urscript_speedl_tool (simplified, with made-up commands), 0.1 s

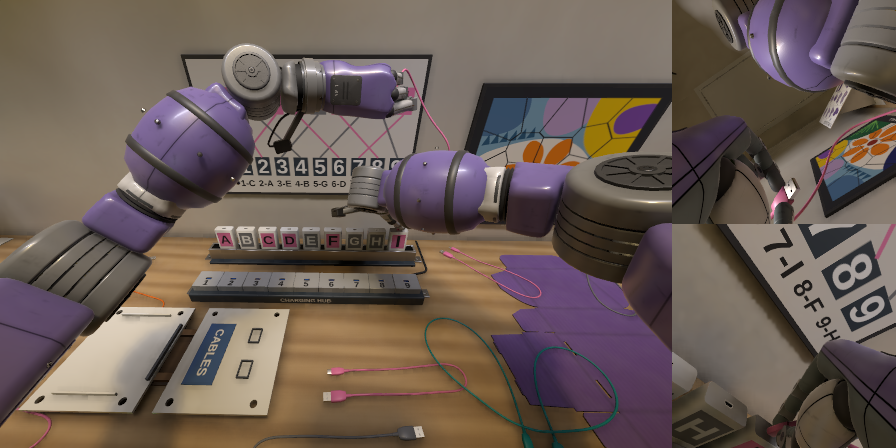R 157 327 505, 45 89 12, 25 -25 94, 0, tips 9 43 122, 16 54 126, 6 45 63, -10 43 56. L 96 41 444, 61 5 79, -79 0 61, 4, tips 17 -34 107, 18 -60 107, 6 -45 63, -10 -43 56. Base. Head 0 33. Camera 441, 0 54 84, 100 0 0

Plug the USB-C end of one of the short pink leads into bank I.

right: speedl(in_tool([0.009, -0.010, 0.016, -0.02, -0.12, 0.40]), a=5)
right: rq_move(255)
right: set_thumb([0.000, 0.000, 0.000])
right: set_index([0.000, 0.000, 0.000])
right: set_middle([0.000, 0.000, 0.000])
right: set_ring([0.000, 0.000, 0.000])
left: speedl(in_tool([0.000, 0.000, 0.000, 0.00, 0.00, 0.00]), a=5)
left: rq_move(255)
left: set_thumb([0.000, 0.000, 0.000])
left: set_index([0.000, 0.000, 0.000])
left: set_middle([0.000, 0.000, 0.000])
left: set_ring([0.000, 0.000, 0.000])
set_base([0.000, 0.000, 0.00])
set_head([0.00, 0.00])
